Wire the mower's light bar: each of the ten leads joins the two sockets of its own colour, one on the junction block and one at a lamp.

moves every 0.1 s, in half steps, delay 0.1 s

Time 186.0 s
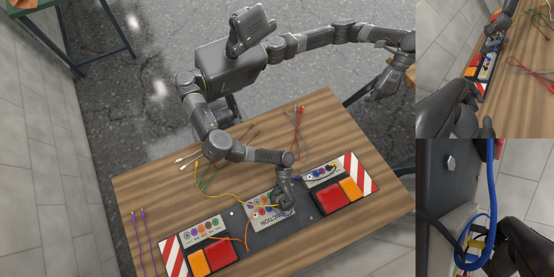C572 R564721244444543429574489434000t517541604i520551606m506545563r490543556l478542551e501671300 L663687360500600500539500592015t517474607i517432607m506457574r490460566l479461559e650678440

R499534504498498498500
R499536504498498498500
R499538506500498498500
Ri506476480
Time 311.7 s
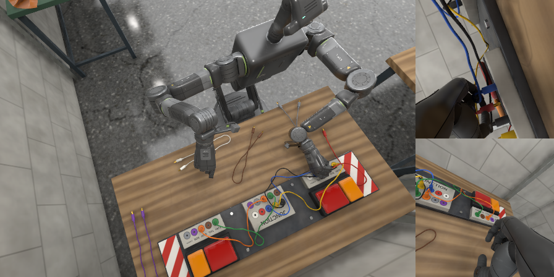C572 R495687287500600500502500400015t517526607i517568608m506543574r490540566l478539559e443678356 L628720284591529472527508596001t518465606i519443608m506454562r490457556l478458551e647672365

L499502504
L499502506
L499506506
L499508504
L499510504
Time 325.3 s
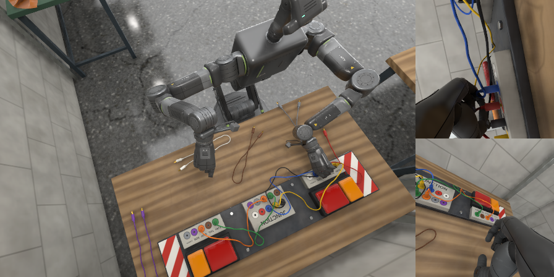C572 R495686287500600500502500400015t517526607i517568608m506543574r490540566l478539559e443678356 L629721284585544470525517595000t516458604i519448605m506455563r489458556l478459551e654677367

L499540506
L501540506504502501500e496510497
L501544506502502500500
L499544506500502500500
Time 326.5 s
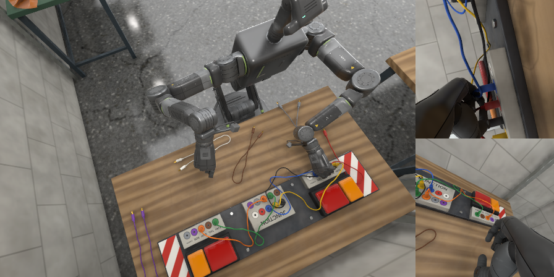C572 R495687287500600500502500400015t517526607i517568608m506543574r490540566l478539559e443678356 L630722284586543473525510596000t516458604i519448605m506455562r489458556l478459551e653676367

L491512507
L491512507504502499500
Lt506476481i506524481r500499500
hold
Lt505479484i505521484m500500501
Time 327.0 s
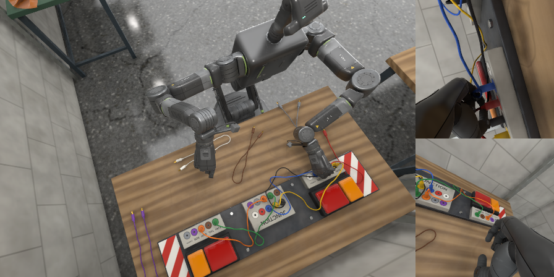C572 R495686287500600500502500400015t517526607i517568608m506543574r490540566l478539559e443678356 L630722284587543474526505596000t516458605i519449606m506455562r490457556l478459551e653675367

Lt503493494i502507494m500501505r500502503l500501501
Lt501509501i498490500m500501509r500501505l501502505
Lt501516502i498483502m500501506r500502506l501502508
Lt501517502i498483502m500500504
Lt501515502i498488501m500500504r500500502
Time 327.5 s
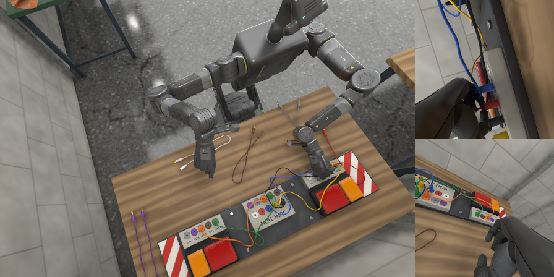C572 R495687287500600500502500400015t517526607i517568608m506543574r490540566l478539559e443678356 L629723284586543474526504596002t517465605i518440607m506456569r490459561l479461556e652675366

Lt500504500i499497500m500500508r500500502
Lt500499500i500501500r500500502
L502492502m500499506r500500502
L498482502r500500502
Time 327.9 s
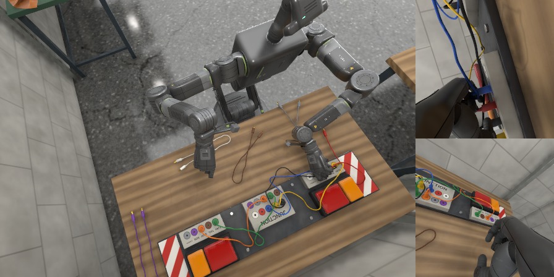C572 R495686287500600500502500400015t517526607i517568608m506543574r490540566l478539559e443678356 L629724285587543474527504596016t517476607i517431608m506457576r490459564l479461559e652675366

L491468505i500501500
L481458510m499499500
L464452515m500500499e475470493
L441452520m500501498
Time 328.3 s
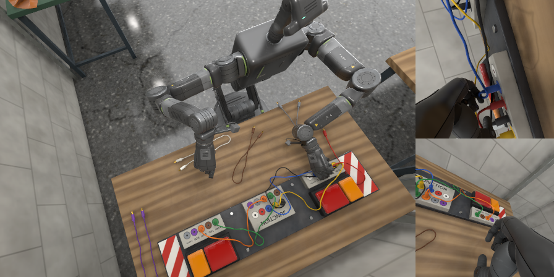C572 R495687287500600500502500400015t517526607i517568608m506543574r490540566l478539559e443678356 L627719285587543474527504596015t517475607i517432608m506456578r490459566l479461559e652673366

L443450519m500501498
L468444512m500501498
L495436505m500500498
L506434503
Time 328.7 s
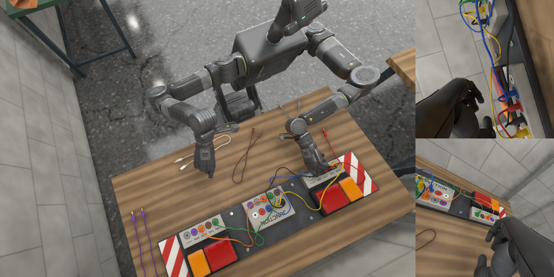C572 R494687287500600500502500400015t517526607i517568608m506543574r490540566l478539559e443678355 L617706288587543474527504596015t517475607i517432608m506457576r490459566l479461559e646665366

L504448503e499470508
L502472502
hold
L500500502
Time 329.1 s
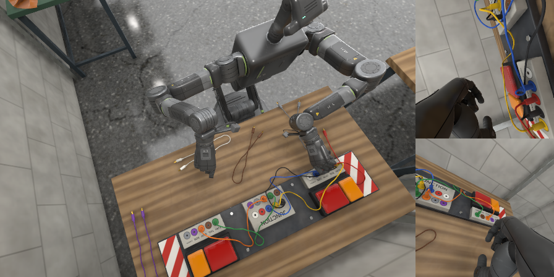C572 R495686287500600500502500400015t517526607i517568608m506543574r490540566l478539559e443678356 L617698288587543474527504596015t517475607i517432608m506457575r490459566l479461559e646661367

hold
B500500499
B500500492
B499500478
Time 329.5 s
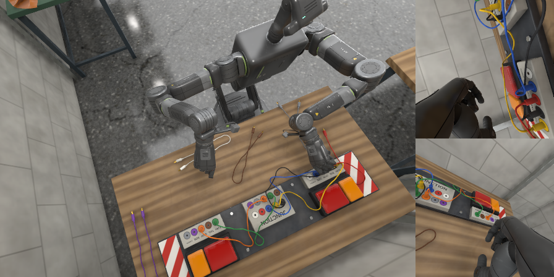C572 R495687287500600500502500400015t517526607i517568608m506543574r490540566l478539559e443678356 L617698288587543474527504596015t517475607i517432608m506457575r490459566l479461559e646661367

B498499461
B497499448
B497499437
B497500430
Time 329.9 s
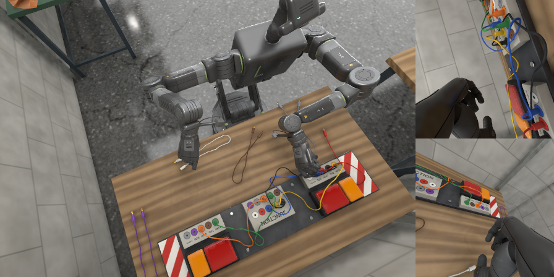C572 R473687299500600500487500401015t517526607i517568608m506543574r490540566l478539559e432678375 L594698282582543462541504591015t517475607i517432608m506457575r490459566l479461559e635661355

B497500427
B496500428
B497499433
B497499442
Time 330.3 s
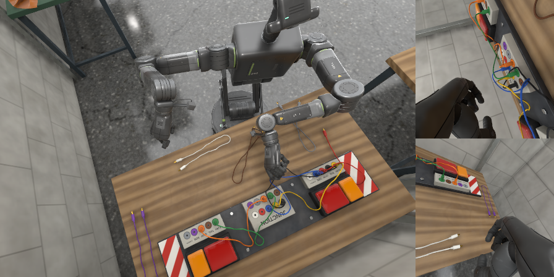C572 R448687321500600500467500406015t517526607i517568608m506543574r490540566l478539559e423678403 L563698279572543446558504581015t517475607i517432608m506457575r490459566l479461559e618661343

B498499453
B498500469
B499500485
hold
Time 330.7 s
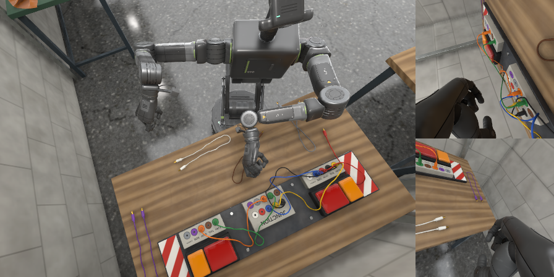C572 R437687333500600500458500409015t517526607i517568608m506543574r490540566l478539559e421678417 L547698281567543439566504575015t517475607i517432608m506457575r490459566l479461559e609661338

hold
hold
hold
hold
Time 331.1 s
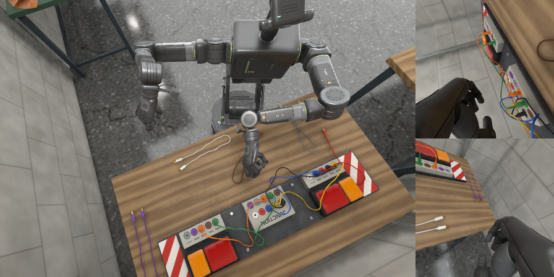C572 R437687333500600500458500409015t517526607i517568608m506543574r490540566l478539559e421678418 L547698280567543439566504575015t517475607i517432608m506457575r490459566l479461559e608661338

hold
hold
L523494511509506509500
L543492522518514518500
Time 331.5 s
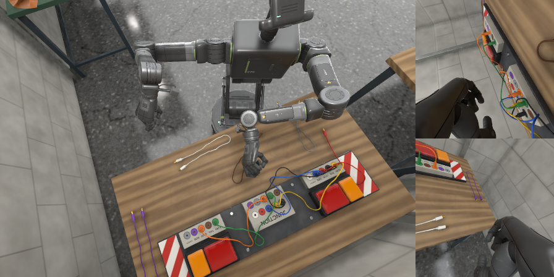C572 R437687333500600500458500409015t517526607i517568608m506543574r490540566l478539559e421678418 L547698281566543439567504575015t517475607i517432608m506457575r490459566l479461559e608661338

L561490530523518523500
L564492533527518524500
L566494533527518522500
L568496535527518522500e611510527
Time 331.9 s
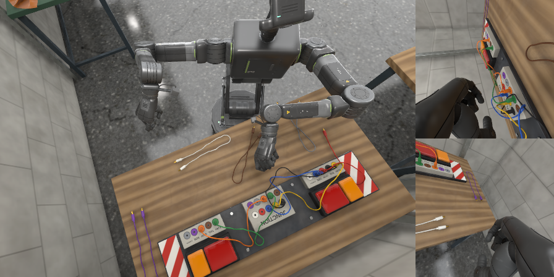C572 R437687333500600500458500409015t517526607i517568608m506543574r490540566l478539559e421678418 L560698288548565441576503565015t517475607i517432608m506457575r490459566l479461559e634662340

L572498538529516522500e610514535
L576498538530516520500e607518542
L580500539530518520500e604518552
L580504539532518518500
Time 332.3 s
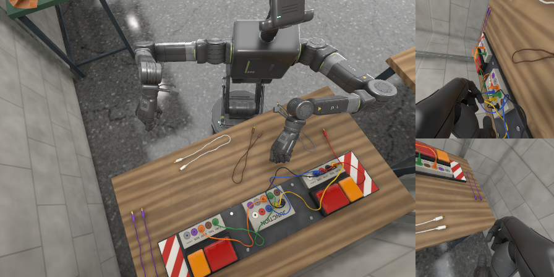C572 R437687333500600500458500409015t517526607i517568608m506543574r490540566l478539559e421678418 L572698295532580450582503557015t517475607i517432608m506457575r490459566l479461559e651664346

L580504539532518518500
L580506537532518516500
L584508539532518516500
L584510539534516515500
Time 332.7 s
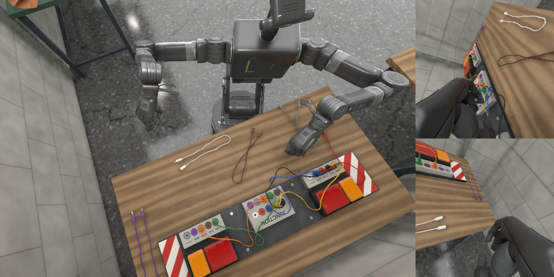C572 R437687333500600500458500409015t517526607i517568608m506543574r490540566l478539559e421678418 L590700304514594468589502545015t517475607i517432608m506457575r490459566l479461559e674671362

L584512539535516513500
L584514539535518513500
L583518541535518513500
L583520541535518511500
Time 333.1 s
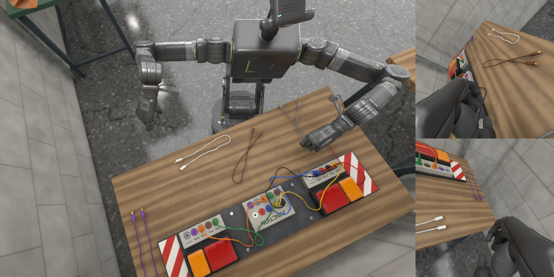C572 R437687333500600500458500409015t517526607i517568608m506543574r490540566l478539559e421678418 L606704313502600491594502534015t517475607i517432608m506457575r490459566l479461559e684677374

L583524541535518509500
L581528541535518507500
L581534541535518507500e516510530
L582540539536518505500
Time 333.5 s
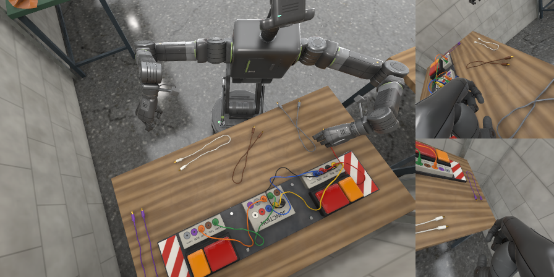C572 R437687333500600500458500409015t517526607i517568608m506543574r490540566l478539559e421678418 L621709322496599512597501523015t517475607i517432608m506457575r490459566l479461559e687680380

L584550539536518505500
L580560539534516502500
L572572538524510501500
L558580532512506500500
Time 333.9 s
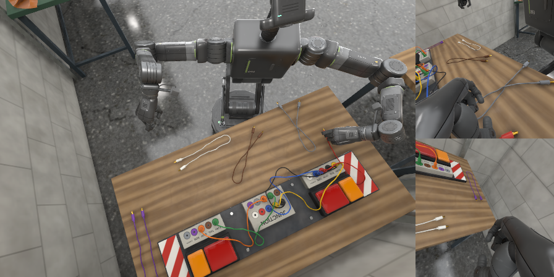C572 R437687333500600500458500409015t517526607i517568608m506543574r490540566l478539559e421678418 L639722331495593537599501512015t517475607i517432608m506457575r490459566l479461559e690684386

L539580523
L522570513
L507542505
hold
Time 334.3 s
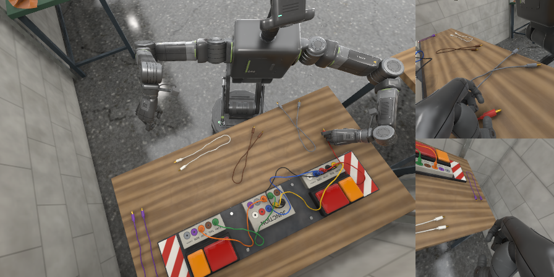C572 R437686333500600500458500409015t517526607i517568608m506543574r490540566l478539559e421678418 L645735335496592539599500510015t517475607i517432608m506457575r490459566l479461559e691687389

L498500500
hold
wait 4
L498498500
hold
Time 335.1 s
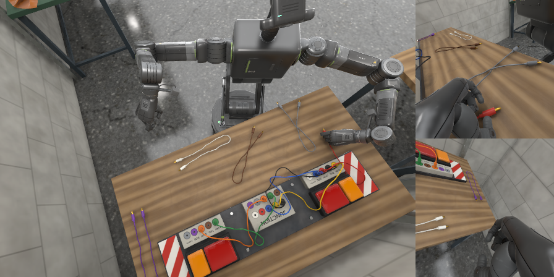C572 R437687333500600500458500409015t517526607i517568608m506543574r490540566l478539559e421678418 L645736335496592539599500511015t517475607i517432608m506457575r490459566l479461559e691687389

hold
hold
L500512502
L500528502500502500500
L500532502
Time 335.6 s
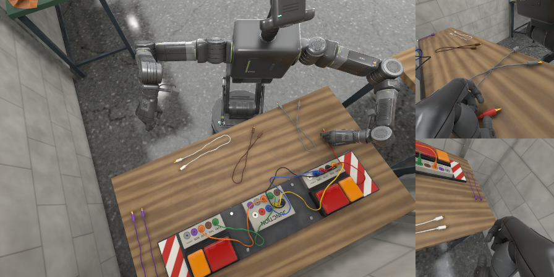C572 R437687333500600500458500409015t517526607i517568608m506543574r490540566l478539559e421678418 L644737335496592538599500511015t517475607i517432608m506457575r490459566l479461559e691687389

L500526500
L500518500
L500512500
L500504500
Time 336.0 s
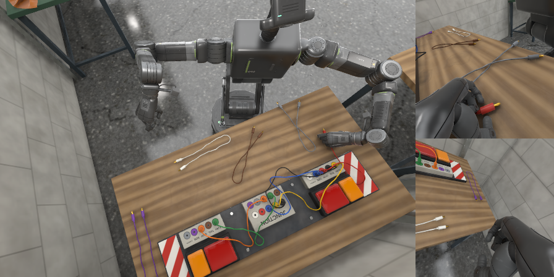C572 R437687333500600500458500409015t517526607i517568608m506543574r490540566l478539559e421678418 L644743335496592539600500510015t517475607i517432608m506457575r490459566l479461559e690689388

L500502502
Lt499500500
hold
hold
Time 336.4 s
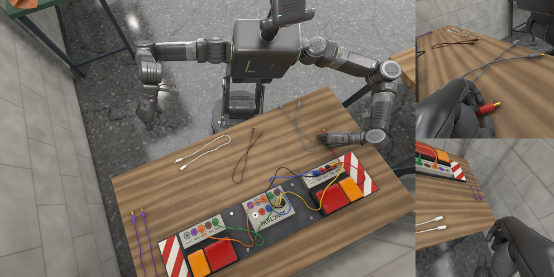C572 R437687333500600500458500409015t517526607i517568608m506543574r490540566l478539559e421678418 L644743335496592539600500510015t518475606i517432607m506457575r490459566l479461559e690689388

Lt499495500i500505500
Lt500495500
hold
Li501505500
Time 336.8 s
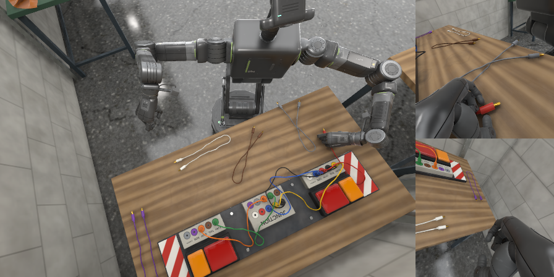C572 R437687333500600500458500409015t517526607i517568608m506543574r490540566l478539559e421678418 L644743335496592539600500510010t518472606i518435607m506457575r490459566l479461559e690689388

hold
Lt499498500i500504500
Lt499497500i500504500
Lt499497501i500504501
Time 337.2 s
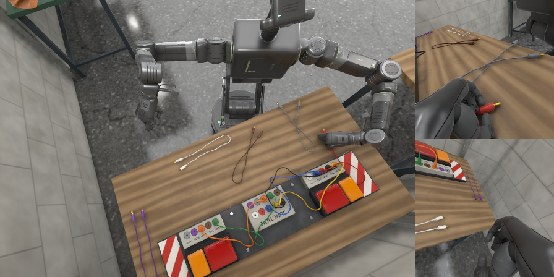C572 R437687333500600500458500409015t517526607i517568608m506543574r490540566l478539559e421678418 L644743335496592539600500510006t518469606i518440607m506457575r490459566l479461559e690689388

Lt500496501i501504501
Lt501491496i502509495m500500498r500500499l500500499
Lt502480488i504518487m500500497r500500497l500500497
Lt504473480i506524479m500500497l501500497
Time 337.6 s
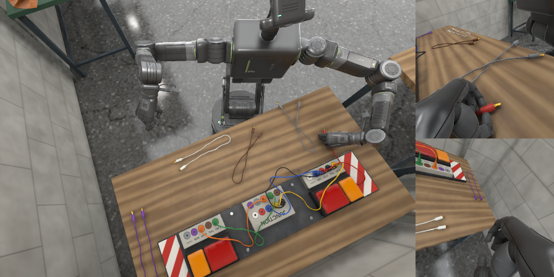C572 R437687333500600500458500409015t517526607i517568608m506543574r490540566l478539559e421678418 L644743335496592539600500510002t518467607i519443608m506457574r490459566l479461559e690689388

Lt503475482i505523481m500500497r500500497
Lt503475484i505524483m500500497r500500497l501499498
Lt502479488i504521487m500500497l501499498
Lt503478486i505522485m500500497r500500497l500500498
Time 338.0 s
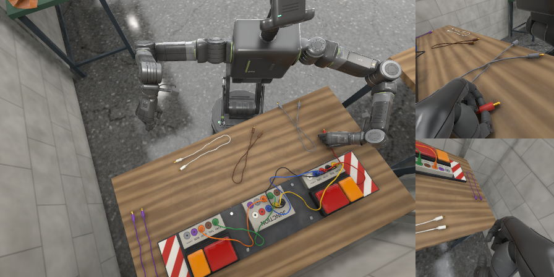C572 R437687333500600500458500409015t517526607i517568608m506543574r490540566l478539559e421678418 L644743335496592539600500510000t518464605i519443607m506457570r490459561l479460555e690689388

Lt504475483i506524482m500500497l500500498
Lt504474481i506525480m500500497r500499497l500500498
L502494500m500500497l500499498
L502486500m500500497r500499498
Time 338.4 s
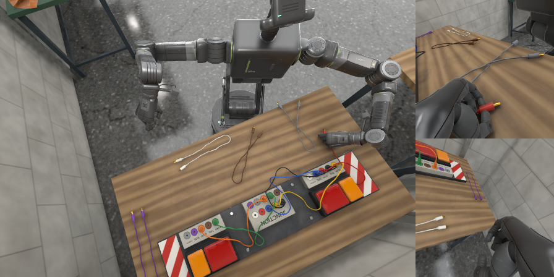C572 R437687333500600500458500409015t517526607i517568608m506543574r490540566l478539559e421678418 L644743335496592539600500510000t518464605i519443607m506457566r490459558l479460553e690689388

L500472500t504476484i506524482m500499498r500499498l500499499e502488502
L500460502t503480487i505522485m500499498r500499498l500499498e502482500
L500446502t502484490i504518489m500499497r500499498e502486502
L500438502t501488493i503514492e502488502
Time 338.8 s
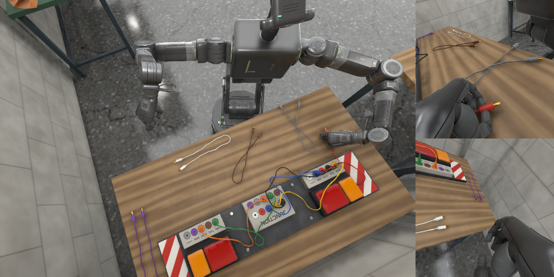C572 R437687333500600500458500409015t517526607i517568608m506543574r490540566l478539559e421678418 L644739335496592539600500510000t518464605i519443607m506456563r490458556l478459551e691687388

L500426502t501488494m500499499r499499499l500499499
L500414500i503513492l500499500
L500404500
L500400502
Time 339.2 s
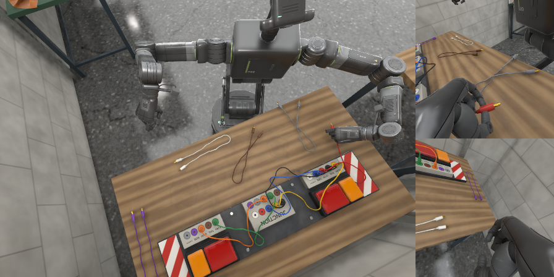C572 R437687333500600500458500409015t517526607i517568608m506543574r490540566l478539559e421678418 L644724335496592538600500510001t518465606i518443608m506455561r490457555l478458550e691684389

L500400502
L500406500m500500501r500500501l501501501
L500442500
L500478502
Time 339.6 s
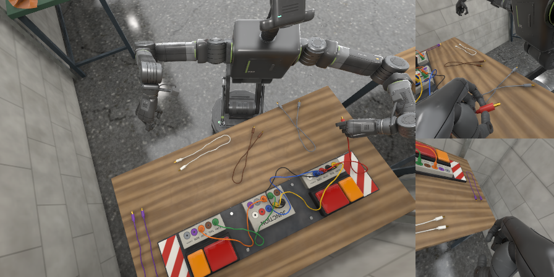C572 R437687333500600500458500409015t517526607i517568608m506543574r490540566l478539559e421678418 L644702335496592538600500510001t518465606i518443608m506455562r490457556l478458551e690680386

hold
hold
hold
hold
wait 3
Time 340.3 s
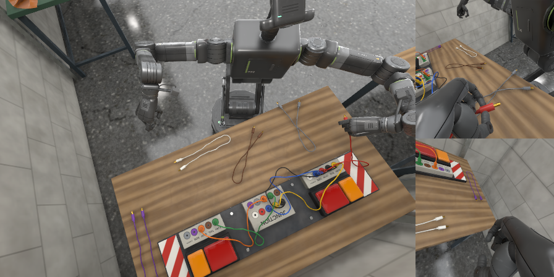C572 R437687333500600500458500409015t517526607i517568608m506543574r490540566l478539559e421678418 L644701335496592539600500510001t518465606i518443608m506455562r490457556l478458551e690680385

B502496500
B507485500
B514471501
L490498497 B520460501
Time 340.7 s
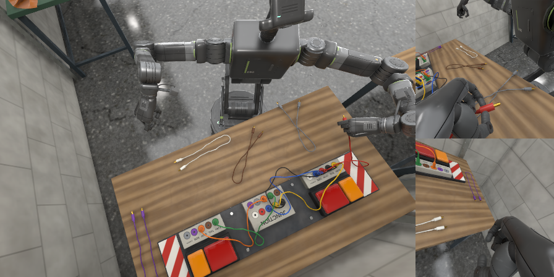C572 R433685331499600500458500409015t517526607i517568608m506543574r490540566l478539559e415678415 L640702333496592538600501510001t518465606i518443608m506455562r490457556l478458551e684680383

B522455501
B520458500
B514470500
B507486500
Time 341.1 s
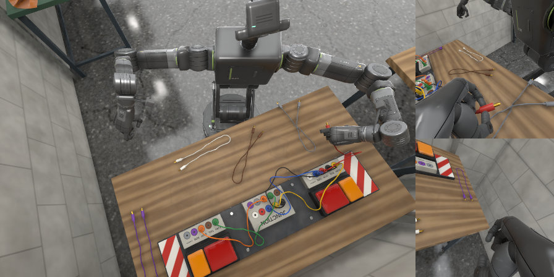C572 R414688323501600501458501409015t517526607i517568608m506543574r490540566l478539559e401678409 L621701325497592539600499510001t518465606i518443608m506455562r490457556l478458551e670680377

hold
hold
hold
hold
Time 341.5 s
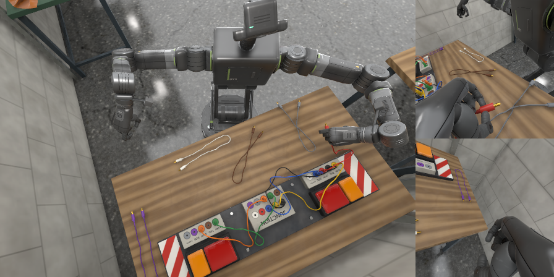C572 R415686323499600500458500409015t517526607i517568608m506543574r490540566l478539559e397678407 L623702325496592539599500510001t518465606i518443608m506455562r490457556l478458551e666680376

hold
hold
hold
hold
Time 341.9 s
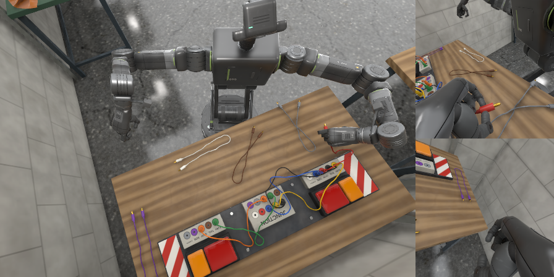C572 R413687322500600500458500409015t517526607i517568608m506543574r490540566l478539559e397678407 L621701324496592539600500510001t518465606i518443608m506455562r490457556l478458551e666680376

hold
hold
L486480484494496499500
L472464468486490498500
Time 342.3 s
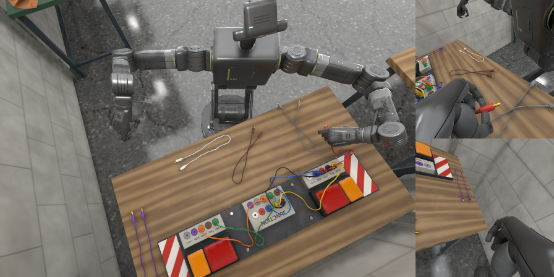C572 R414687322500600500458500409015t517526607i517568608m506543574r490540566l478539559e397678407 L620701324496593538599500511001t518465606i518443608m506455562r490457556l478458551e666680375

L461464457478484497500
L459476456472480496500
L459484456469476494500
L459486456469476492500t503484492i504516490
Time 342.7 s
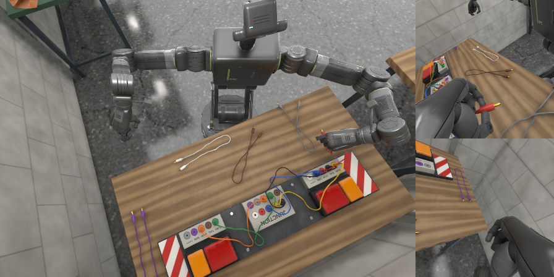C572 R414687322500600500458500409015t517526607i517568608m506543574r490540566l478539559e397678407 L613696315495597523598500522001t518465606i518443608m506455562r490457556l478458551e665678372

L458488454469476492500t503482490i504518488
L454490452469478490500t504479487i505520485
L454494450469478490500t503482490i504518488
L454496450471476488500t503479488i505520486
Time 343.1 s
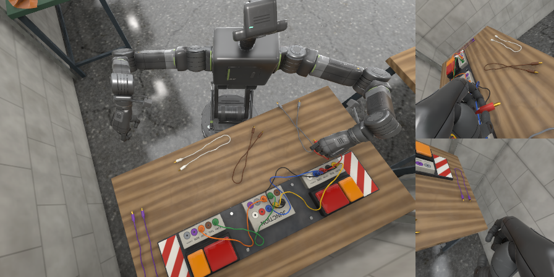C572 R414687322500600500458500409015t517526607i517568608m506543574r490540566l478539559e397678407 L605694304500600501593499538001t518465605i519443607m506455562r490457556l478458551e664677371

L454498450472476486500t503477486i505522484e487486478
L452498449472476486500t504474483i506524481e482484471
L452498449472478484500t504473482i506525480e478484467
L452500449472478482500
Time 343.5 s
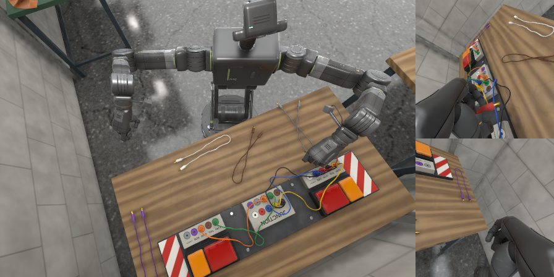C572 R414687322500600500458500409015t517526607i517568608m506543574r490540566l478539559e397678407 L595694292511598482585500553001t519465605i519443607m506455562r490457556l478458551e660674365

L453502447474476482500
L451504447474476480500
L451506447474476480500
L451508447475476478500
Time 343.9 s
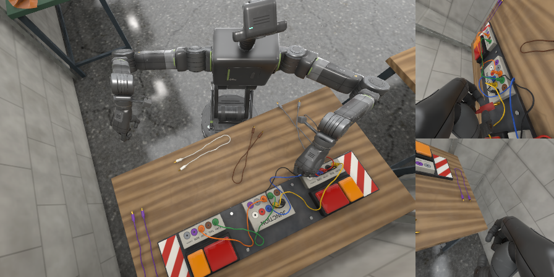C572 R414687322500600500458500409015t517526607i517568608m506543574r490540566l478539559e397678407 L586694280529591469575499567001t519465605i519443607m506455562r490457556l478458551e653671355

L453508447477478477500
L453510447479478477500
L453512447479476475500e415484442
L453514445479476475500e408486445
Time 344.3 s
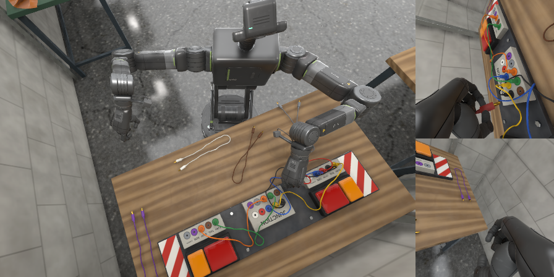C572 R414687322500600500458500409015t517526607i517568608m506543574r490540566l478539559e397678407 L576696268548579462563500578001t519465605i519443607m506455562r490457556l478458551e640668343

L455514446479476473500e400492448
L456520448483476474500e395498454
L456522448484476472500
L456524448486478472500
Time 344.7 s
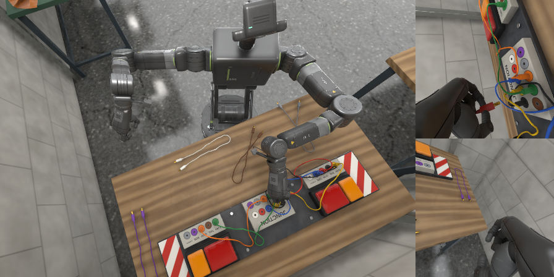C572 R413687322500600500458500409015t517526607i517568608m506543574r490540566l478539559e397678407 L566700255570561464546500589001t519465605i519443607m506455562r490457556l478458551e614667330

L456530448486478472500
L460532448488478472500
L462542453490478472500
L465546457491482475500
